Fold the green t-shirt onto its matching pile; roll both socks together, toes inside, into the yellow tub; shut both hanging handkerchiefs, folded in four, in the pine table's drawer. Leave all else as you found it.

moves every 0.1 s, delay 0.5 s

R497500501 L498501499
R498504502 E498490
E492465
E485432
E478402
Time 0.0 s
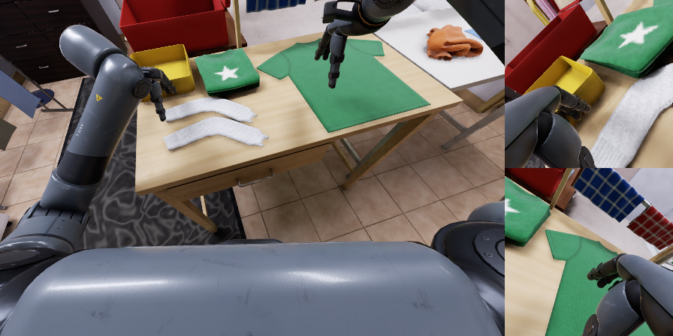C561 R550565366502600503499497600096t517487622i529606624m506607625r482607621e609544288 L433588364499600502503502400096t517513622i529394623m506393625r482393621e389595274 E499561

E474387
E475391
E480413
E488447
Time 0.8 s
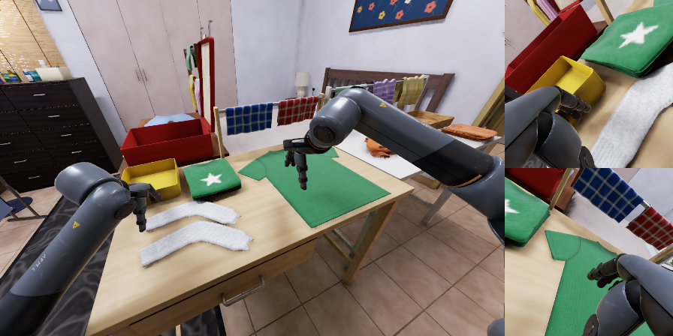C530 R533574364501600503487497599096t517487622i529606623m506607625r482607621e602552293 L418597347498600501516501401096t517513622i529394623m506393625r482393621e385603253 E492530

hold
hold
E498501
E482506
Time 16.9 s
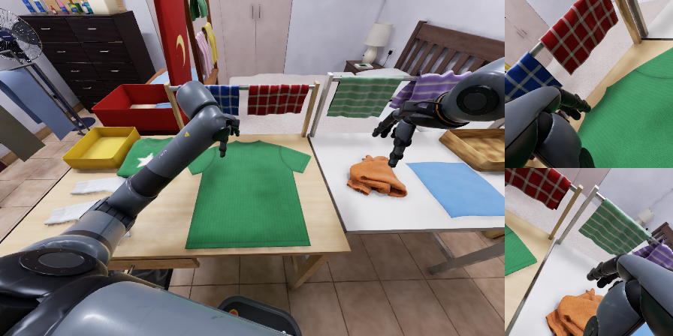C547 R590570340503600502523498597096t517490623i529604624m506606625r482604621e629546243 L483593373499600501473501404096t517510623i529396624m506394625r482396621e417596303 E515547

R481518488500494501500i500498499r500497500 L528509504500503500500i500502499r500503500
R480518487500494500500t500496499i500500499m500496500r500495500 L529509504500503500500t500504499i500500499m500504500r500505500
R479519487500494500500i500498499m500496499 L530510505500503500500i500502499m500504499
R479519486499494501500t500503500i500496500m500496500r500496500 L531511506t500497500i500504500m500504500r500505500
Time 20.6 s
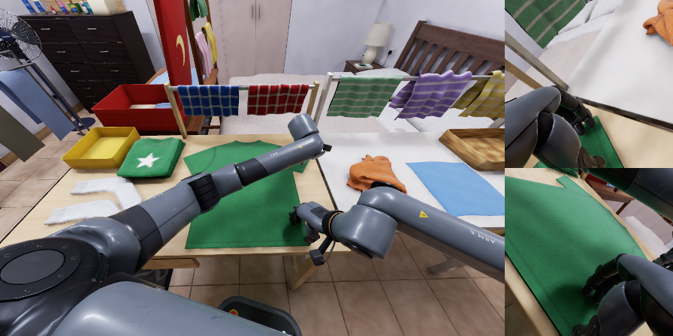C547 R539622308500600500464500593040t517518623i526575624m506575624r485576621e626569242 L557622385500600500447500415039t516481623i526425624m506425624r485425621e468588317 E515547

L500501500
Rt500500501
Rm500500501
hold
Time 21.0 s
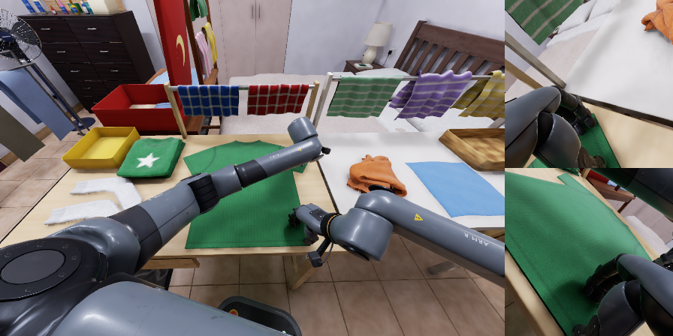C547 R539624308500600500464500593040t517518623i526575624m506575624r485576621e626570242 L557625385500600500447500415039t516481623i526425624m506425624r485425621e468589317 E515547

Ri500500501
hold
L500501500
R500502500t500502500i500498500m500499500r500497500 L500502501t500499500i500502500m500502500r500502500
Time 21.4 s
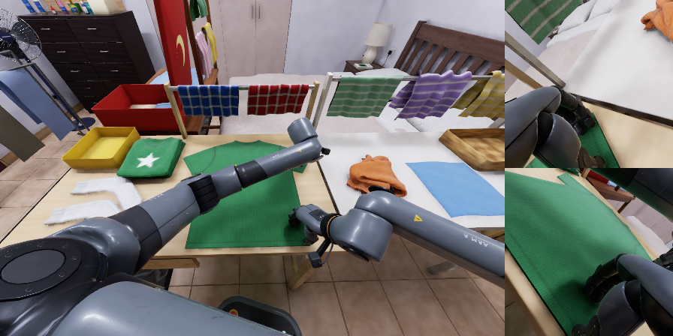C547 R539625308500600500464500593040t517519623i526575624m506575624r485576621e626570242 L557625385500600500447500415039t516481623i526425624m506425624r485425621e468589317 E515547

Rt500507499i500496499m500498499r501492500 Lt501494500r500506500
R500502501t501513498i499492499m500496499 Lt501484497i499508499m500504499
R500502502t502521495i499488497m500494498 Lt502473493i499515497m500507498
Rt503526491i499484496m500491498r500497500 Lt503470489i499518495m500510497r500503500
R500501501t502521492i499486496m500491498r500497500 Lt503479492i499514496m500510498r500505500
R499500501t501511496r500496500 Lt501492498i499507499r501506500
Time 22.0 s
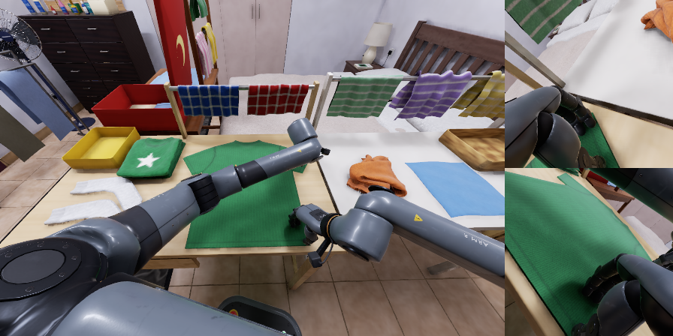C547 R539624308500600501464500593038t517519624i526574625m506574625r485574621e626570242 L557625385500600500447500415038t517480623i526426624m506426624r485426621e469589317 E515547

R499500501t500504500i500494499m500496500r500496500 Lt500497500i500506499m500503500r501506500
R499500502t500502501r500496500 Lt500500501i500506499m500501501r500505500
Rt500500501i500495499r500496500 Lt500503502i500504500m500500502r500504500
R500500501t500500501i500495499m500499501r500496500 Lt500504502i500502500r500503500
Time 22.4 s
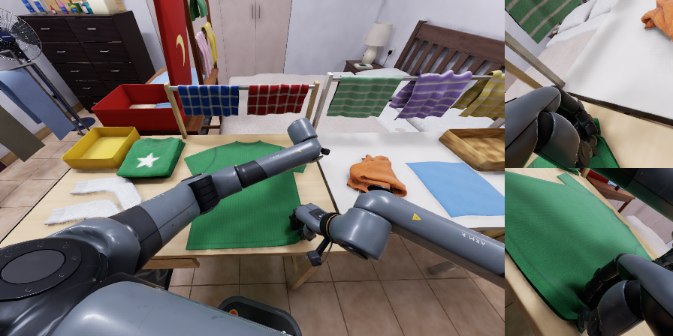C547 R539625309500600500464500593003t519544618i525560622m506566622r486567621e626570242 L557626385500600500447500415000t518454617i525440621m506435622r486432621e469589316 E515547

R499500502t500499501i500497500r500496500 Lt500504502m500501501r500503500
Rt500501500i500496499m500498500 Lt500502501i500501500r500503500
Rt501507497i499493498m500497499r500498500 Lt500499500i500501500m500502500
R500501501t501511496i499492497m500496499 Lt501495498i500504499m500503499
